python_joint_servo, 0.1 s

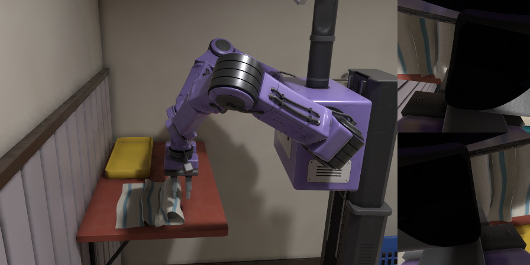R joints 121 19 53 107 -46 -64 -8, 439 -31 847, 0 9 -100, 100 9 0, 29. L joints 127 22 47 113 -47 -60 0, 430 61 847, 1 -9 -100, -100 -9 -1, 29. Torso joints 667. Base. Camera 351 1021 1356, 3 -95 -31, -100 -3 1
right.servo_j([2.119, 0.333, 0.918, 1.867, -0.795, -1.116, -0.139])
right.gripper.move(0.029)
left.servo_j([2.209, 0.392, 0.828, 1.969, -0.816, -1.039, -0.006])
left.gripper.move(0.029)
torso.move(0.667)
base.move(0.000, 0.000, 0.000)

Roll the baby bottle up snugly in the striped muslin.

right.servo_j([2.118, 0.309, 0.939, 1.763, -0.715, -1.198, -0.187])
left.servo_j([2.202, 0.393, 0.826, 1.967, -0.816, -1.037, -0.010])
